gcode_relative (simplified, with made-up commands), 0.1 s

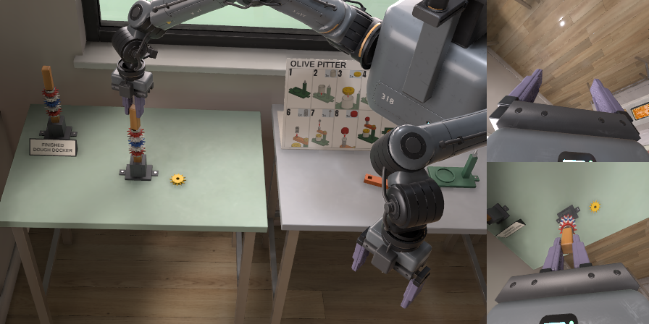R 478 -579 246, 0 0 -100, -43 90 0, 22. L 593 245 461, 0 0 -100, 0 100 0, 94. Base. Camera 1263 458 1390, -54 -44 -72, -69 72 7

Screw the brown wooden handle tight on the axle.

T1 G91 G1 X0.0 Y0.0 Z0.0 A0.0 B0.0 C-8.4 S19.2
